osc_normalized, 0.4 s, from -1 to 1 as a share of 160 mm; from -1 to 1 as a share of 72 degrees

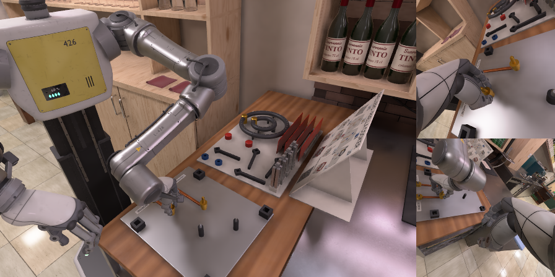R 564 -177 221, 0 -1 -100, 64 77 0, 38, tips 14 24 134, 25 78 135, 6 78 135, -11 78 131. L 493 78 42, 0 0 -100, 67 -74 0, 16, tips 16 -33 134, 26 -65 135, 7 -67 135, -11 -46 60. Base. Camera 990 -165 676, -63 52 -58, 66 75 -5

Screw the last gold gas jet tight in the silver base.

[0.000, 0.003, 0.001, 0.000, 0.000, 0.000, 0.26, 0.000, 0.000, 0.000, 0.000, 0.000, 0.000, 0.000, 0.000, 0.000, 0.000, 0.000, 0.000, -0.002, 0.006, -0.004, 0.002, 0.000, -0.008, 0.67, 0.005, 0.062, 0.013, 0.008, -0.036, 0.008, 0.001, -0.038, 0.012, 0.000, 0.000, 0.000, 0.000, 0.000, 0.000]
